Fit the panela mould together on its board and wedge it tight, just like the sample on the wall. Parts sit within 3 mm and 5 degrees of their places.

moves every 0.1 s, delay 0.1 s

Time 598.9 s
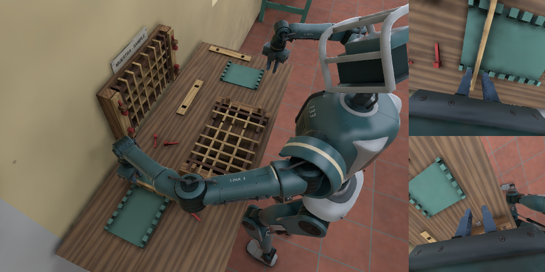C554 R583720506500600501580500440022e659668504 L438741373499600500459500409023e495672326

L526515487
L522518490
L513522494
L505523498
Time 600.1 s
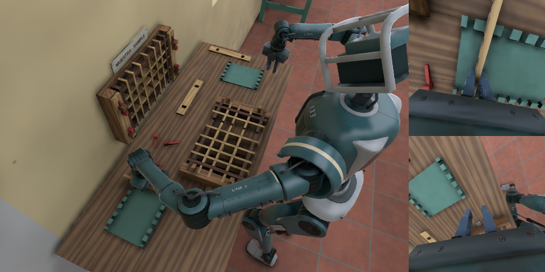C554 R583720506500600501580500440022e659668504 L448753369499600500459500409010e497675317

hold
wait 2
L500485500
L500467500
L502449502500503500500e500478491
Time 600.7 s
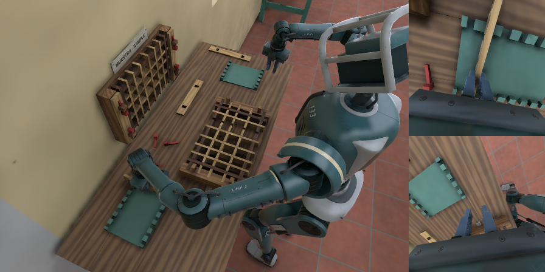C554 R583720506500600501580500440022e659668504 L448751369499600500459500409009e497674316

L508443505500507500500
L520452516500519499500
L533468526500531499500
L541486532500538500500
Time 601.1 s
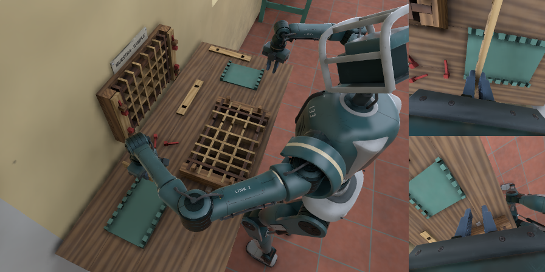C554 R583720506500600501580500440022e659668504 L452730372499600501448500415009e498666312

L543495533500540500500
L542499532500540499500
L542500533500540499500
L542500533500540500500e495499518
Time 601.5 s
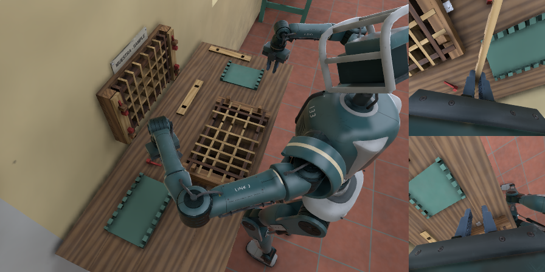C554 R583720506500600501580500440022e659668504 L469726385499600500410499456009e497665315

L543500533500540500500e494497523
L542500533500539500500
L542500532500539499500
L542499532500540499500
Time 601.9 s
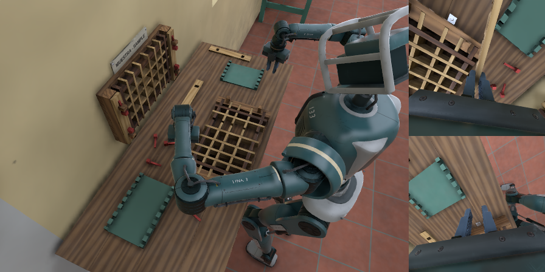C554 R583721506500600501580500440022e659669504 L487726399499600500401499513009e495665324

L543500533500540500500
L542500533500540500500
L542500533500540500500
L542500533500540499500
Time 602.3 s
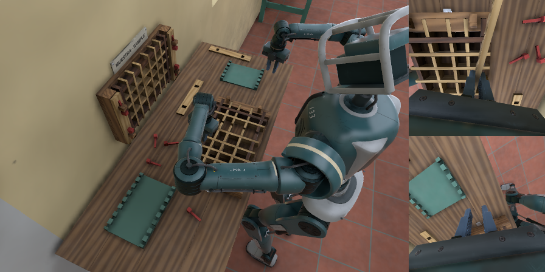C554 R583720506500600501580500440022e659668504 L504726412499600500424499565009e494665338

L542500533501539499500
L542500533501539500500e508497543
L542500533500540500500
L542500532500540500500
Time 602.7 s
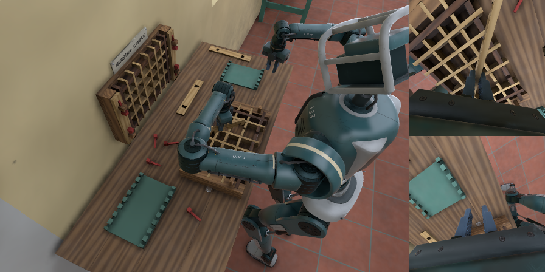C554 R583720506500600501580500440022e659668504 L522726426499600500472499596009e496666355

L541503531500538500500
L535512527501533500500
L527522521500526500500
L515529512500515500500
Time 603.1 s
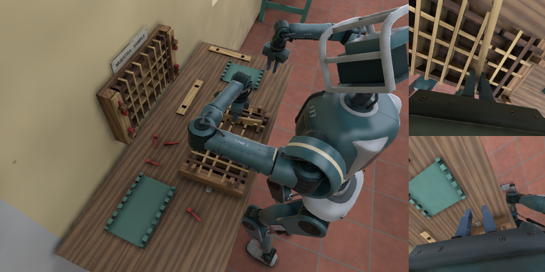C554 R583720506500600501580500440022e659668504 L539728438499600500525500597009e502667373

L506530505501506500500
L501520501
hold
L500500500500500500500
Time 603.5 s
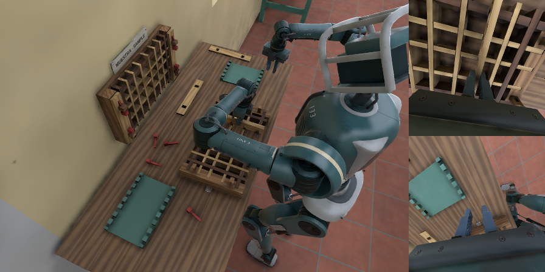C554 R583720506500600501580500440022e659668504 L543739442499600501539500592009e505672377

hold
hold
L500502500
L500504500
L500507500
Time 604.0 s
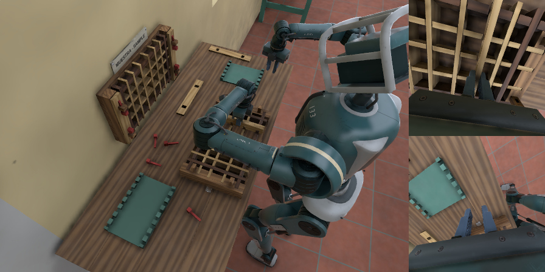C554 R583720506500600501580500440022e659668504 L543740442499600501539500592009e505673377

L500509500
L500510500
L500509500
L500507500
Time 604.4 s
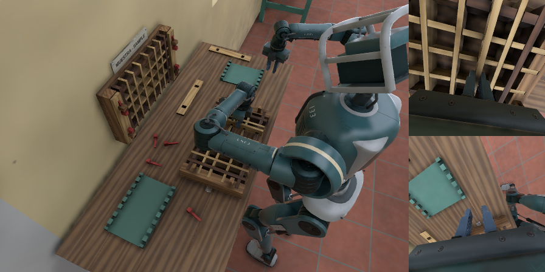C554 R583720506500600501580500440022e659668504 L543744442499600501539500592009e506674378

L499506501
L500505500
L501505499
L501507499
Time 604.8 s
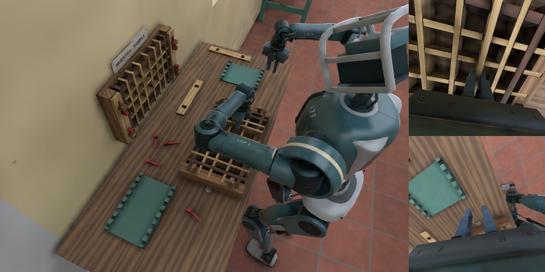C554 R583720506500600501580500440022e659668504 L543746442499600501539500592009e506676378

L500508500
L500508500
L500507500
L500505500
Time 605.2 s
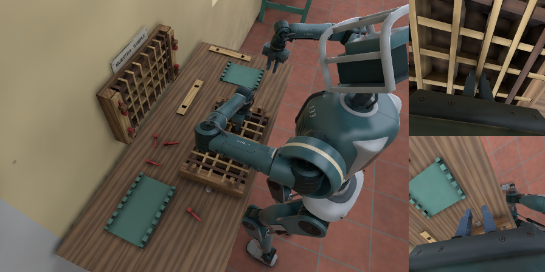C554 R583720506500600501580500440022e659668504 L543749442499600501539500592009e506677378

hold
hold
L500501500500500500510
L500501500500500500509
hold
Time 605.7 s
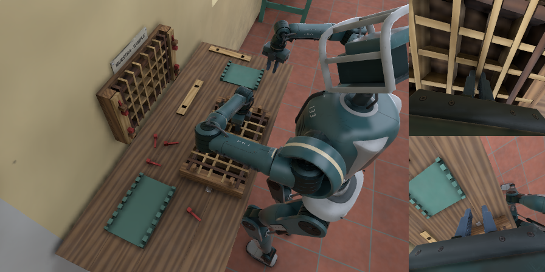C554 R583720506500600501580500440022e659668504 L543750442499600501539500592011e507678378

hold
L500500500
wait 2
L500485500
L498470498
